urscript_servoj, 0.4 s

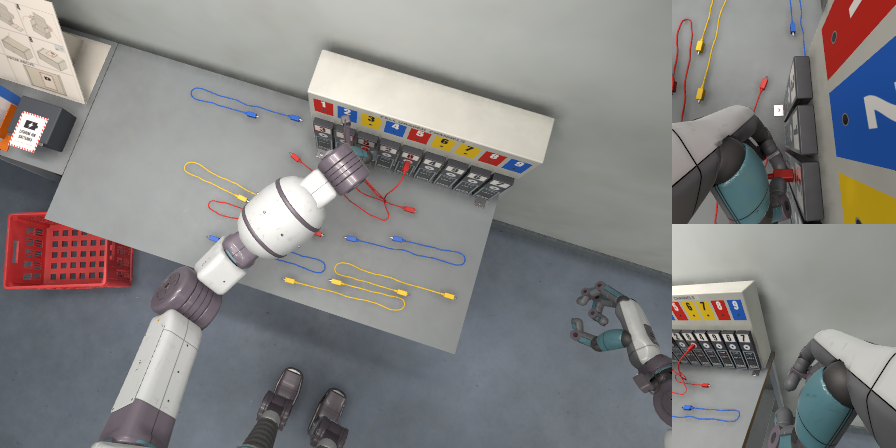R joints 63 76 -66 97 109 -40 16, 650 -405 264, -8 59 -80, 100 5 -6, 13, tips 24 34 133, 26 82 135, 9 54 93. L joints 47 20 -34 83 26 -93 154, 815 151 128, 58 -45 -68, 27 -68 68, 0, tips 19 -45 131, 27 -70 137, 9 -56 78. Torso joints 567. Base. Camera 463 57 1286, 14 7 -99, 43 -90 -1
servoj([1.0982, 1.3316, -1.1551, 1.6868, 1.8939, -0.7023, 0.2724]) # right
rq_move(226) # right
set_thumb([0.024, 0.034, 0.133]) # right
set_index([0.026, 0.082, 0.135]) # right
set_middle([0.009, 0.054, 0.093]) # right
servoj([0.8189, 0.3489, -0.5868, 1.4497, 0.4513, -1.6265, 2.6794]) # left
rq_move(255) # left
set_thumb([0.019, -0.045, 0.131]) # left
set_index([0.027, -0.070, 0.137]) # left
set_middle([0.009, -0.056, 0.078]) # left
set_torso([0.567])
set_base([0.000, 0.000, 0.0000])

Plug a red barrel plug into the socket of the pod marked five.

servoj([1.0973, 1.3311, -1.1557, 1.6862, 1.8939, -0.7020, 0.2722]) # right
set_middle([0.009, 0.054, 0.092]) # right
servoj([0.8142, 0.3496, -0.5841, 1.4594, 0.4482, -1.6304, 2.6814]) # left
rq_move(254) # left
set_thumb([0.021, -0.047, 0.130]) # left
set_index([0.027, -0.066, 0.135]) # left
set_base([0.000, 0.000, 0.0003])
